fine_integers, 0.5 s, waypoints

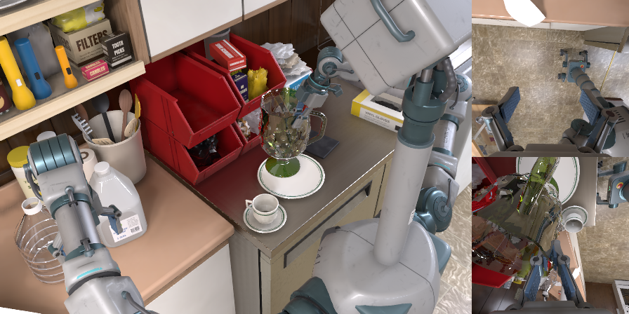R 484 -319 307, 28 27 -92, -93 30 -20, 6. L 366 394 480, 0 0 -100, 0 -100 0, 96. Base. Camera -224 539 1158, 57 -49 -66, -69 -72 -5
48394,-31853,30729,-16550,21883,629,636,36603,39369,47959,31393,21,39,9599,0,0,0

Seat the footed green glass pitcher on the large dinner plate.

48271,-34016,27782,-16559,21760,353,0,36538,39367,47996,31394,22,48,9600,-1,-5,-1
